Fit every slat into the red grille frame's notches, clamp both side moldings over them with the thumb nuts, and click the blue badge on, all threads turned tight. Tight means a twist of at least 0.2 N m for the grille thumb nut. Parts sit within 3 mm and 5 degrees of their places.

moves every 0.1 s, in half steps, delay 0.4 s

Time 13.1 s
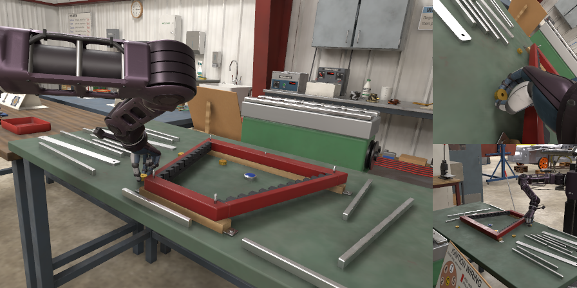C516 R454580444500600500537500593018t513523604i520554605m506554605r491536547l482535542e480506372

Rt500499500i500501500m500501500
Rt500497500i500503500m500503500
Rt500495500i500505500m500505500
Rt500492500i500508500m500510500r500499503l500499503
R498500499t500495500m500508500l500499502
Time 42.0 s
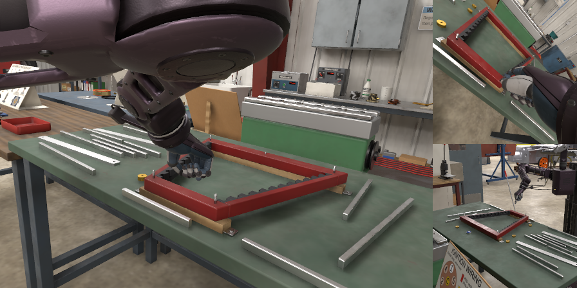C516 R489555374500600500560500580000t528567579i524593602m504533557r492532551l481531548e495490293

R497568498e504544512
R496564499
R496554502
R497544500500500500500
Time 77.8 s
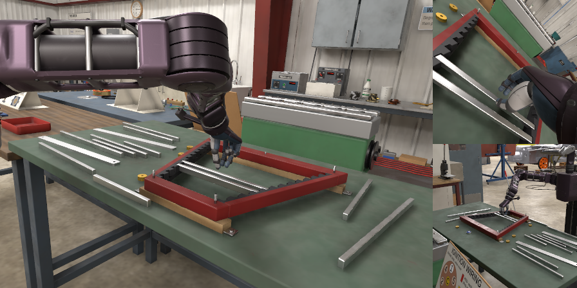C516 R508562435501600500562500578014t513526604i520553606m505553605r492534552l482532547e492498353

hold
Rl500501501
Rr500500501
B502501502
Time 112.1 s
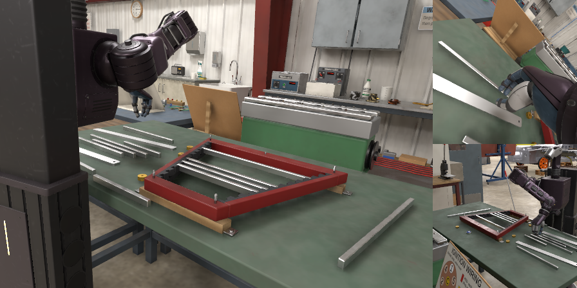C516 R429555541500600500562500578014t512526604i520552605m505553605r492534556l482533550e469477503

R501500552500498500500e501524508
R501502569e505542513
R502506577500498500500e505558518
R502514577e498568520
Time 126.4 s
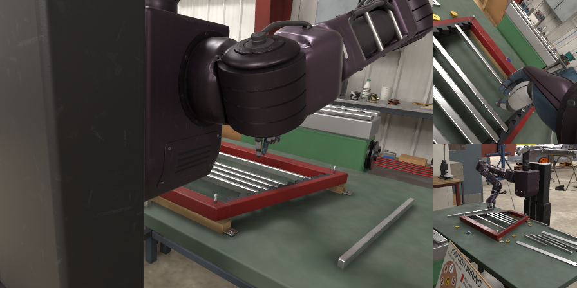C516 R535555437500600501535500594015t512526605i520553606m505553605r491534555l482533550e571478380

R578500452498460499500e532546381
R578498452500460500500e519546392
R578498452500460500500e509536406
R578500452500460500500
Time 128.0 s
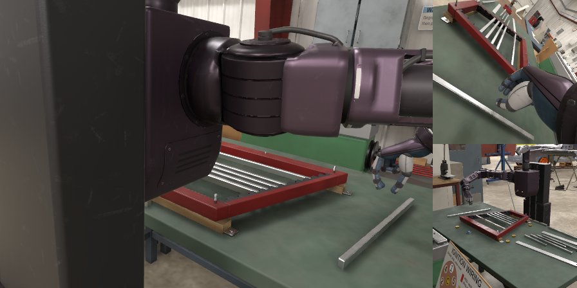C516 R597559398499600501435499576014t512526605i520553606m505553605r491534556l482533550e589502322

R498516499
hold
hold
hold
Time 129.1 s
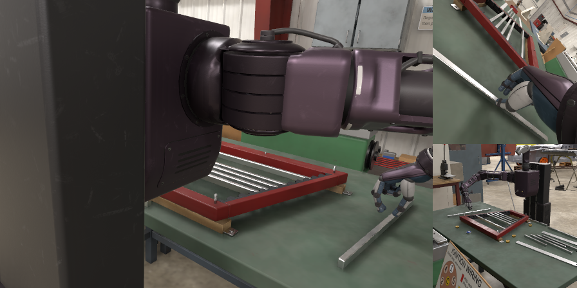C516 R598571397500600500432499574014t512526605i520553606m505553605r491534556l482533550e589505326

hold
R496508499t500496500i500504500m500504500
R496516499
R496522499
R497522498
R497524498
R496524499
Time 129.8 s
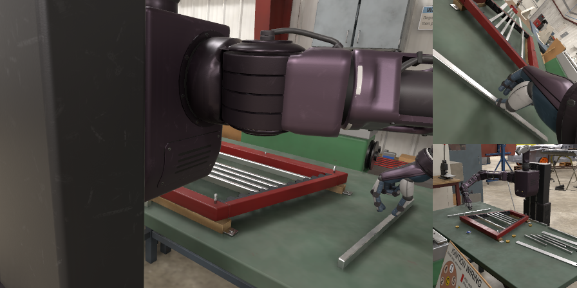C516 R598571397500600501432499574016t512525605i520554606m505553605r491534556l482533550e590505326

R497516500
hold
hold
hold
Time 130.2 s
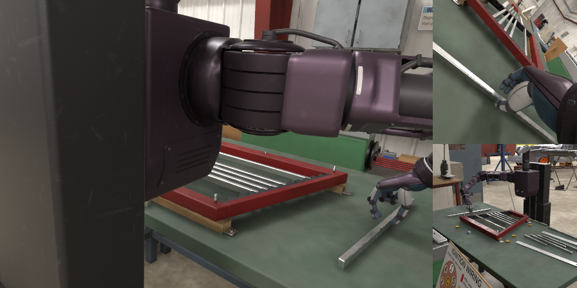C516 R598576397500600500432499574022t512522605i520557606m505557605r491534556l482533550e590507326

Rt500506500i500493500m500495500
hold
Ri500493500m500495500
Rt500505500i500493500m500495500
Rt500505500i500498499m500495500
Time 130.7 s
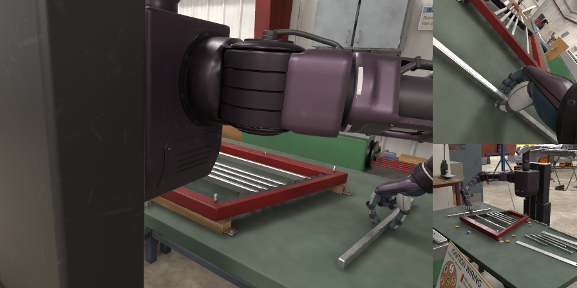C516 R598578397500600500432499574022t512522605i520557606m505557605r491534556l482533550e590508327

Rt500501500m500495500
Rt501504499i499494498m500498499
Rt501509497i499491498m500496498r500500498l501500499
Rt502516494i498489497m500494496l501500498
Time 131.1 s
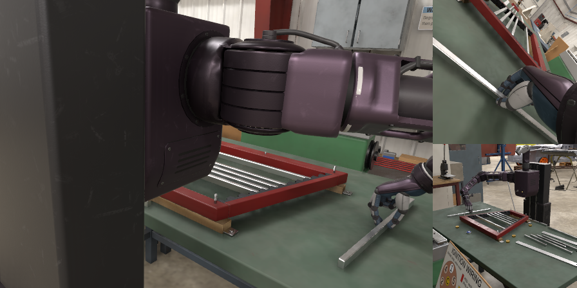C516 R598578397500600501432499574010t512528605i520550607m505551606r491534556l482533550e590508327

Rt502517494r500500497
Rm499494497l501500498
R497496500r500500498l501500498
R497486500r500500498
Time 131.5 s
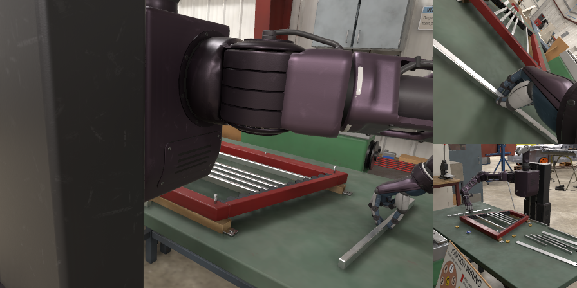C516 R598578397500600501432499574008t512528605i521548606m505549606r491534555l482533550e590508327

R497472500r500500498l500500498
R497450500
R496422502r500500498l500500498
R488410514498506499500e496464488
R473410535500518500500r500501498l500500498e498462496
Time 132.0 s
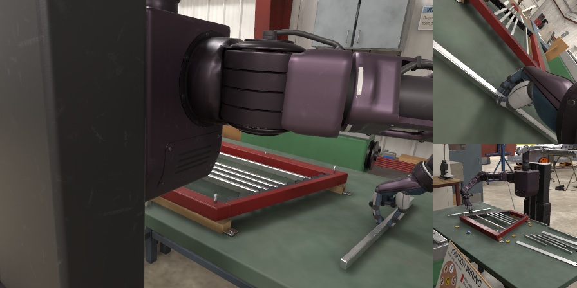C516 R598577397500600500432500574007t512529605i520548606m505549605r492533552l483533547e590508327

R458432556500528500500e499464509
R449460569500534500500e501472523
R446482574500536500500
R443492578500538500500m500493497r500501499l500501499
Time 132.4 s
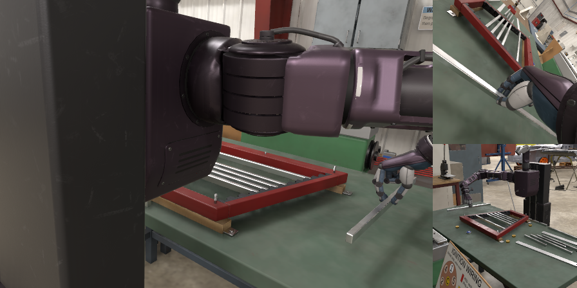C516 R597562398500600500435500576007t512529605i520548606m505549605r492533550l482533545e589503324

R442498579500540500500
R442498579502540501500
R443498578503538500500e494472569
R443498578503538500500r500501499l500501500e491480572
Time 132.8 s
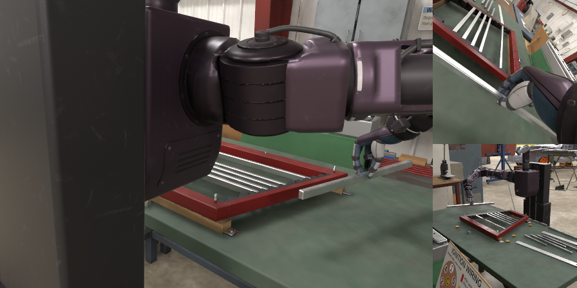C516 R587555412500600500454500589007t512529605i520548606m505549605r492534549l482533544e589497328

R443498578501538498500e487488581
R442498579500540500500
R443498578500540500500
R443498578503538500500
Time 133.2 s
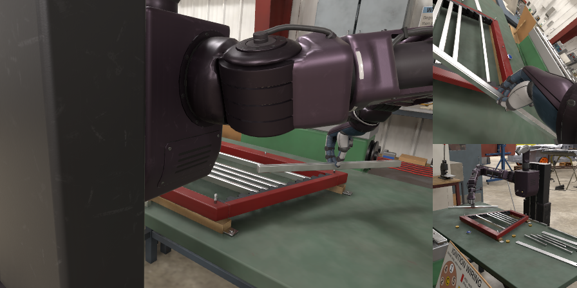C516 R576555428500600500480500598007t512529605i520548606m505549605r492535548l482534543e589491341

R443498578503538500500
R443498578501540498500
R443498578501540498500e445500596
R442498579501538498500e436500595
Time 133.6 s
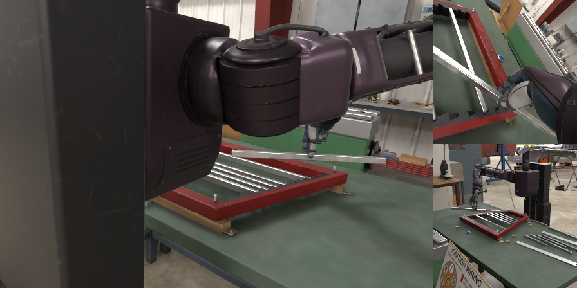C516 R565555444500600499508501600007t512529605i520548606m505549605r492536547l481535543e585488359

R445500576500538500500e431506588
R447502573500536500500e427514583
R453508564501532498500e431522571
R460520550501526498500e438524557
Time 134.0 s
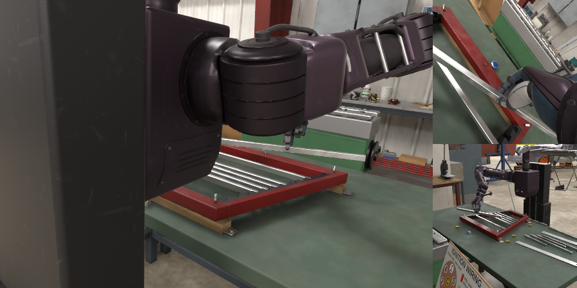C516 R554555461500600500534500594007t512529605i520548606m505549605r492536547l481535543e576488379

R474528531501518498500
R488534514
R498526503
R501514498
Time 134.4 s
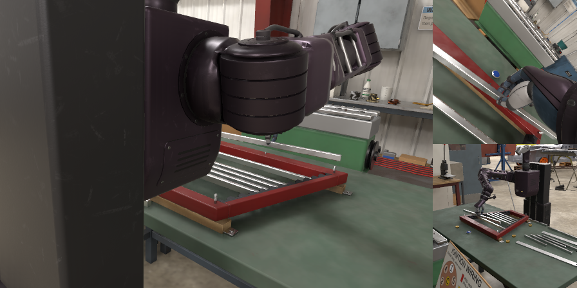C516 R544556475500600500556500583007t512529605i520548606m505549605r492536547l481535543e562491395

hold
R497498498
hold
hold
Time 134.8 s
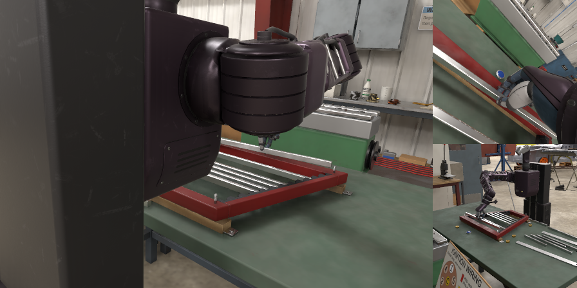C516 R542562478500600500560500580007t512529605i520548606m505549605r492536547l481535543e556496401

R498498499500502500500
hold
R497498498500504500500
R497496498500506500500
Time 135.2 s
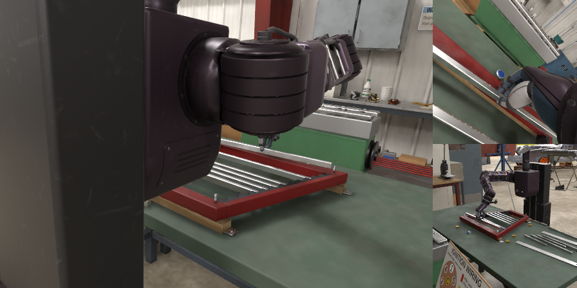C516 R542563478501600500560500580007t512529605i520548606m505549605r492536547l481535543e556496401

R496496499500506500500
R496496499500506500500
hold
R497498498500504500500
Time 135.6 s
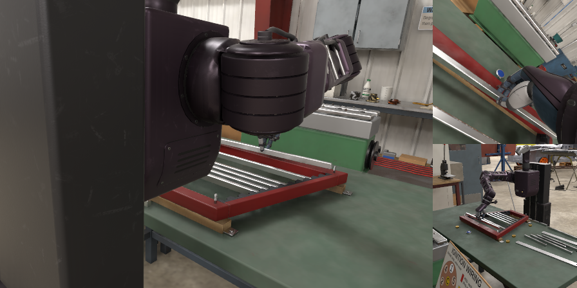C516 R542563478500600500562500578007t512529605i520548606m505549605r492536547l481535543e556496401

hold
hold
hold
R497506500
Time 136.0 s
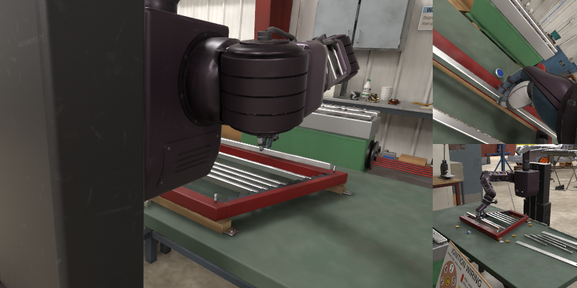C516 R541562478500600500565500576007t512529605i520548606m505549605r492536547l481535543e555496401

R497514500t504517494
R497516500498502499500
R498512499
R495508497
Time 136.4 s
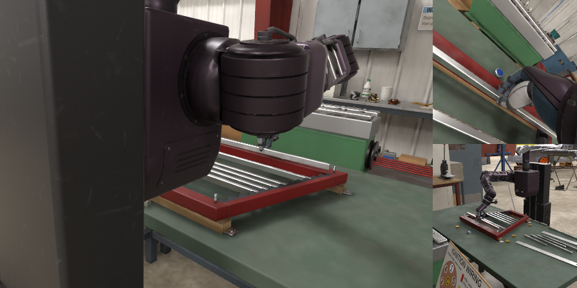C516 R541563478500600500566500576007t512529605i520548606m505549605r492536547l481535543e555496402

R493504493
R493500493
R493498493
R490496498
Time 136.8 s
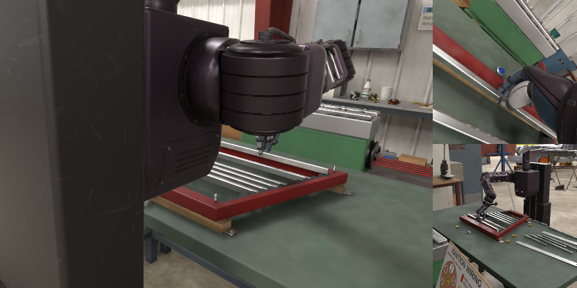C516 R541566478501600499566500575007t512529605i520548606m505549605r492536547l481535543e554499402

R487496501
R486498502
R487500505
R490502508
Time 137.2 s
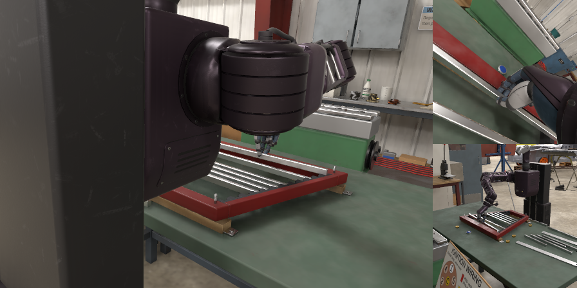C516 R540567476500600499566500575007t512529605i520548606m505549605r492536547l481535543e554499402

R491504509
R494506508
R494508508
R497508508
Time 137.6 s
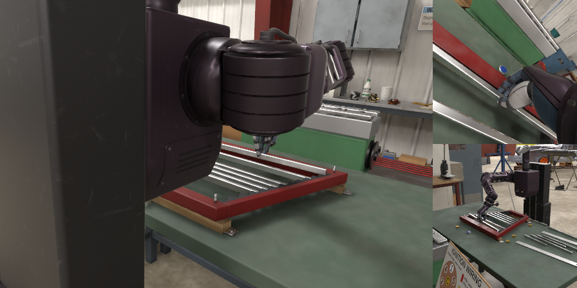C516 R539567477501600499566500575007t511529605i520548606m505549605r492536547l481535543e553499403

R495506507
R493504503t507516494i499492497m500493496
R491504499
hold
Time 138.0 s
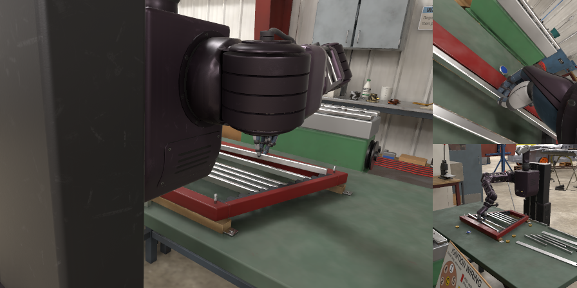C516 R540568478501600499566500575007t510529604i520548606m505549605r492536547l481535543e552500403

R491504499500498500500
hold
hold
R494498501t507516494e497492500
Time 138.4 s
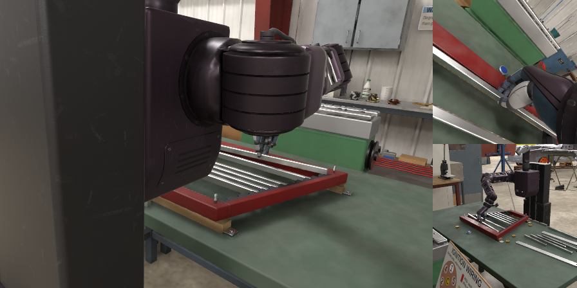C516 R540568478501600499566500575007t510529604i520548606m506549605r492536547l481535543e553500403

R497490500
R497480500
R496472499
R494468498
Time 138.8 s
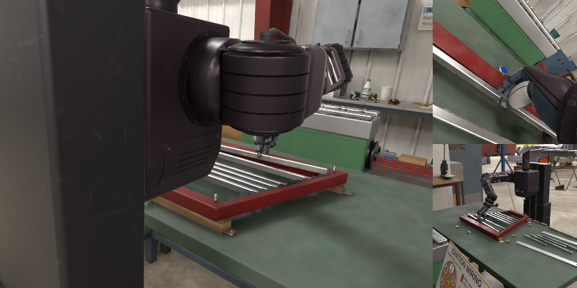C516 R540568478501600499566500575007t511529604i521548606m506549605r492536547l481535543e553500403

R496468499
R499480502
R503492502500498500500
R504496501
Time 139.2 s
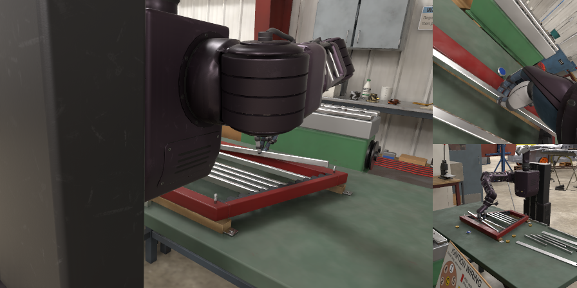C516 R540564478501600499566500575007t512529604i521548606m506549605r492536547l481535543e553498403

R504496501500498500500
hold
hold
R498498499t504517494i497490497
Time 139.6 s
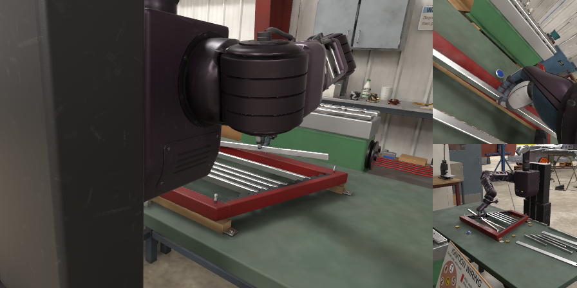C516 R540561478501600499565500576007t513529604i521548606m506549605r492536547l481535543e553496402

hold
hold
hold
hold
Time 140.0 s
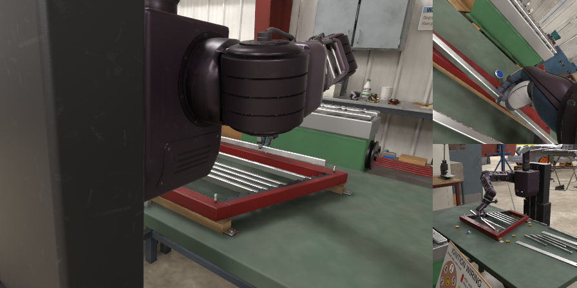C516 R541561478501600499565500576007t515529604i521549606m506548604r492536547l481535543e554496402

R498498499502498501500
R498498499502496501500t502516494i498488496m499494498
R500498497502494501500
R498496496502494501500
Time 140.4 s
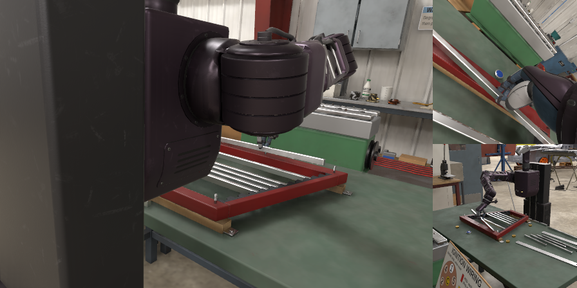C516 R541561478501600499565500576007t515529604i520550607m506548604r492536547l481535543e554496402

R497496498502494501500
R497496498502494501500
R500498497502494501500
R500498497502492501500
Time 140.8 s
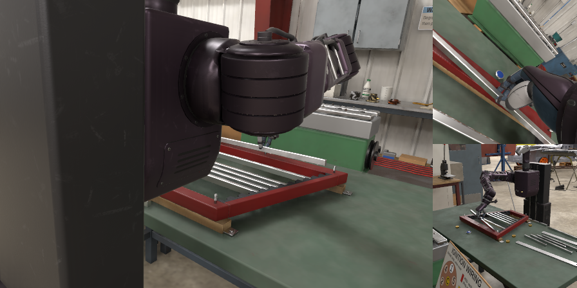C516 R541561478500600500562500578007t515529604i521549607m505548605r492536547l481535543e555496401

R500498497500492503500t501516494
R497498498500494503500
R497498498502494501500
R498498499502494501500
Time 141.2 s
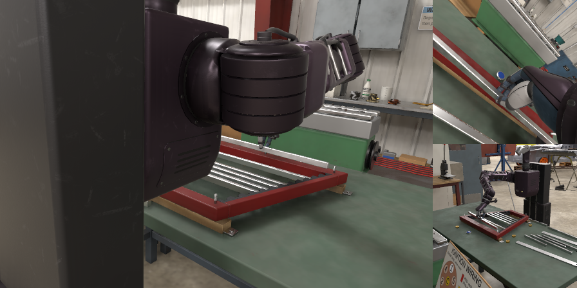C516 R541561478499600501559500581007t514529604i521549607m505549605r492536547l481535543e557496400

R500498497502494501500
R500498497502496501500
hold
R497496498500498500500
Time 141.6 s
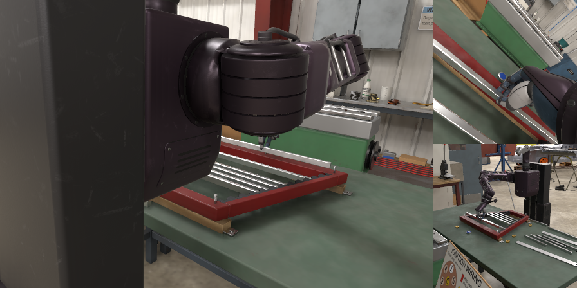C516 R541561478497600502555500584007t513529604i521549607m505549605r492536547l481535543e558496399

hold
hold
hold
R497498500500502500500
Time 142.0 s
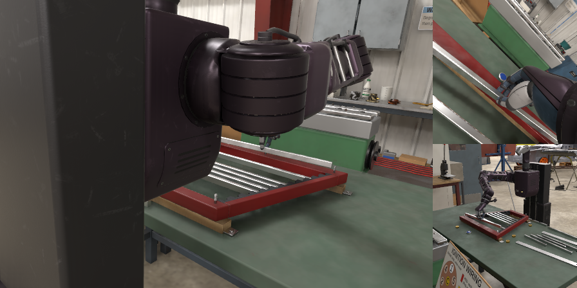C516 R542561477497600503553500585007t513529604i521549607m505549606r492536547l481535543e560496398

hold
R497498500500504500500
R498498499500506500500
R498498499500508497500
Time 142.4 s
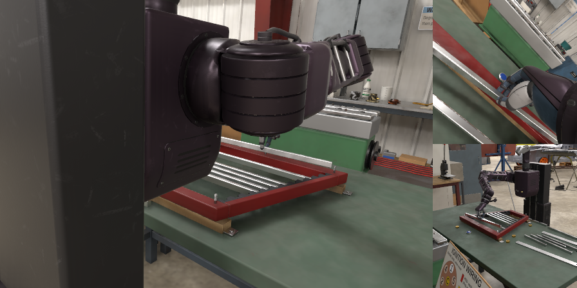C516 R541561477497600502552500585007t513529604i521549607m505549606r492536547l481535543e560496398

R497498498500508497500e490494508
R496496499498508499500
R497496500500506500500
R498496499501504498500
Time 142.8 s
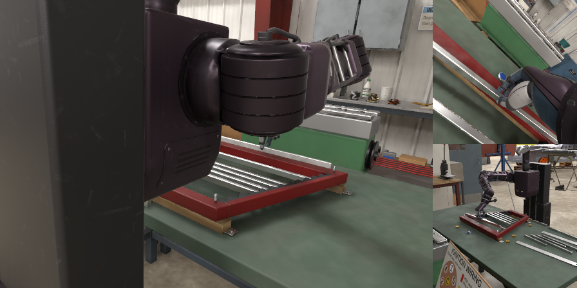C516 R541561478496600502555500583007t513529604i521549607m505549606r492536547l481535543e559496398

R498498499501504498500
hold
hold
hold
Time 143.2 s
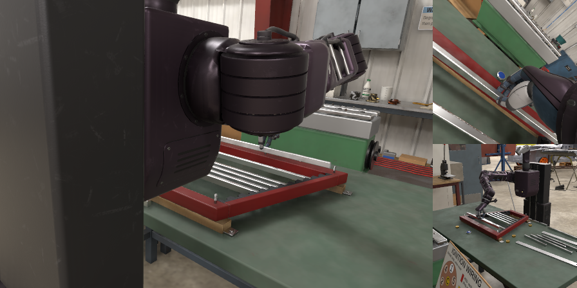C516 R541561478497600502559500581007t513529604i521549607m505549606r492536547l481535543e558496399

R497510498498502499500
R496522499
R497524500500502497500
R498518499
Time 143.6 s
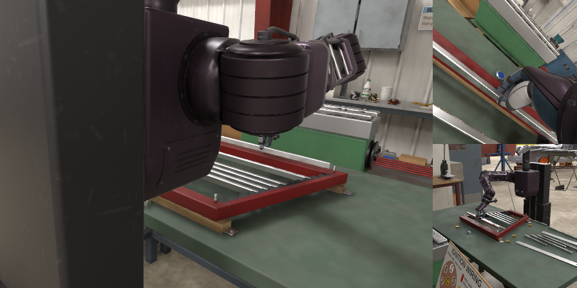C516 R541561478498600502560499580007t513529604i521549607m505549606r492536547l481535543e557496400

R498508496
R495502494
R493498493
R491498491
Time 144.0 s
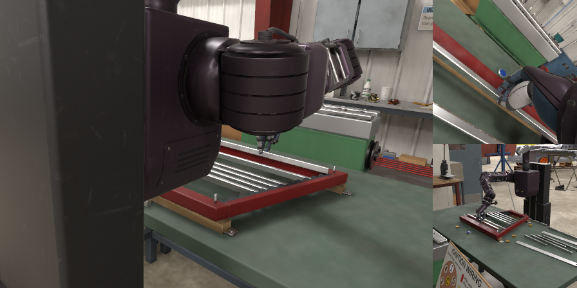C516 R541565478499600502561499579007t513529604i521548607m505549606r492536547l481535543e556498401

R489498495
R487498501
R487498505
R489500505
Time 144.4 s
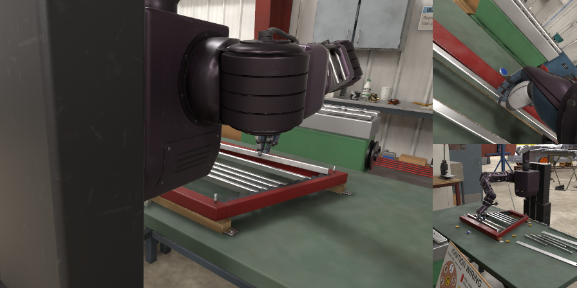C516 R540567477499600502561499579007t513529604i521548607m505549606r492536547l481535543e556499401

R494502505
R497504505
R498506506
R501506506
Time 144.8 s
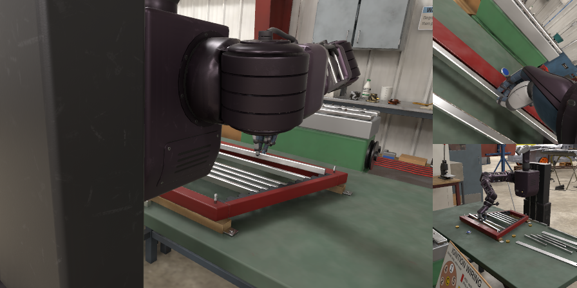C516 R539567477499600502561499579007t513529604i521549607m505549605r492536547l481535543e556499401

R501506506
R500502503
R498502499e499498502
R498502496e500494500
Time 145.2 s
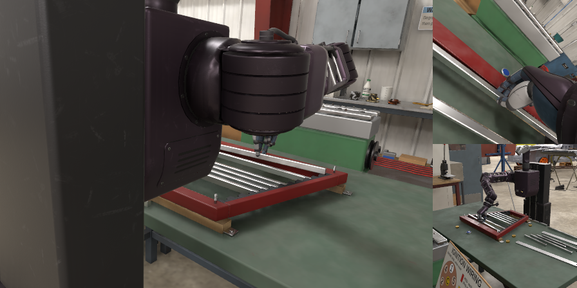C516 R539568478499600502562499579007t512529604i521548607m505549605r492536547l481535543e555500402

hold
hold
hold
R498500499t503513496i498493497m500496498
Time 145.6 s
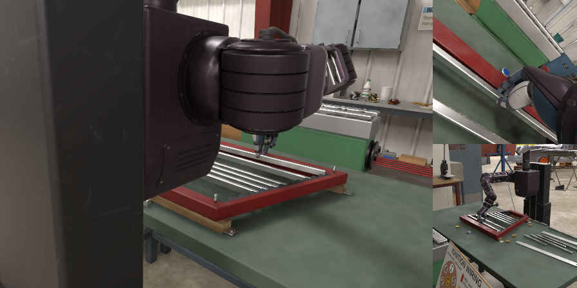C516 R539568478499600502561499579007t512528605i521547606m505548605r492536547l481535543e555500402

Rt501504499i499498499m500499499
Rt500499500i500501500m500501500
Rt500497500i500503500m500503500
Rt500496499i500505500m500505500
hold
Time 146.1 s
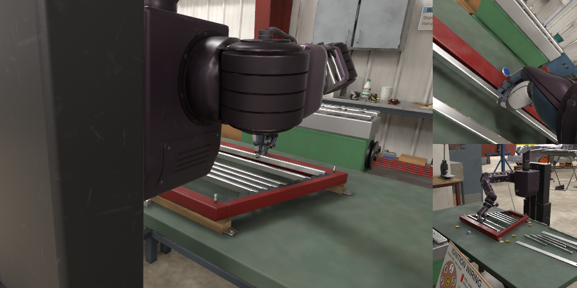C516 R539569478499600502561499579007t512528605i521547606m505548605r492536547l481535543e555500402

Rt500499500
Ri501505501m500504501
Rm500504501
R500498500t500501500i501505501m500504502
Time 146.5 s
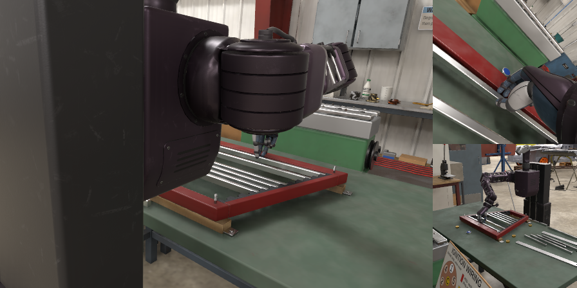C516 R539569478499600502561499579011t512525605i520548606m505549604r492536547l481535543e555500402

R500496500i501506501m500504502
R499486502
R499474502
R497454500498500499500i500505500m500499500r500499501l500500501
R497442498t500501500i499500500r500499504
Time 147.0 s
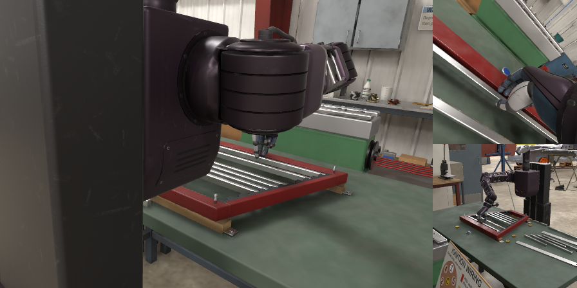C516 R539568478499600502561499579015t512524605i520550605m505552604r492536547l481535543e555500402

R497446498497500498500i499498499m500498499r500499503l501498504
R496460499r500499506l500499503
R497480500i500498499l501499505
Ri500499500r500499504l500499503
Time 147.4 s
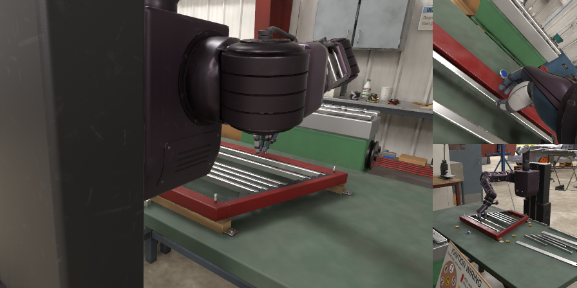C516 R539563478499600502561499579019t512524604i521556606m505555606r492536547l481535543e555497401

hold
Rr500500501l500500501
Rl500500501
B499502501
